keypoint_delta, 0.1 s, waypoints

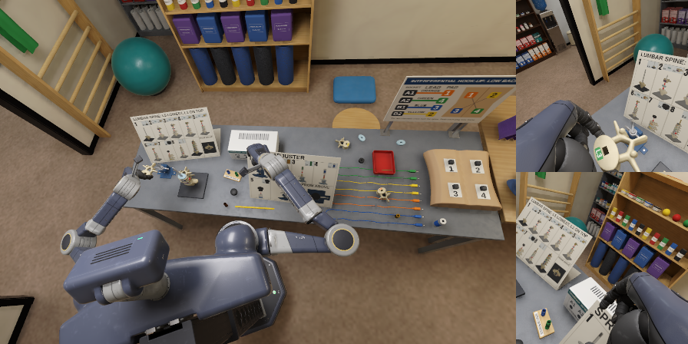R -157 961 471, -30 95 7, -31 -17 93, 30, tips 15 16 125, 15 78 126, 7 43 74, -10 40 66, -22 39 59. L -636 976 446, 16 92 35, 90 1 -44, 27, tips 15 -17 124, 15 -73 125, 6 -45 63, -10 -43 56, -22 -41 51. Base. Camera 1305, -12 91 40, 99 14 0

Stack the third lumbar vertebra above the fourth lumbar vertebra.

R500499500499501496497499505t500500500m500500500r500500500l500500500 L535498497484501508508502491t501481496i502516496m500500500r500501500l501501501 B500499500
